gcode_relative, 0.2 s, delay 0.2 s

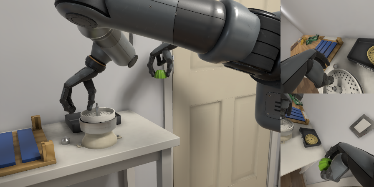R 616 -1 188, 0 0 -100, 88 47 0, 42, tips 16 18 123, 26 76 125, 6 77 125, -14 43 56. L 583 353 123, 0 -2 -100, -52 -86 2, 35, tips 17 -20 123, 26 -72 125, 6 -72 124, -15 -72 121. Base. Camera -194 646 344, 81 -54 -22, -56 -82 -4

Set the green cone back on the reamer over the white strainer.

T1 G91 G1 X-9.1 Y51.0 Z1.4 A0.0 B0.0 C-1.0 S26.9
T2 G91 G1 X7.0 Y10.0 Z3.3 A0.0 B-0.3 C-10.3 S40.0
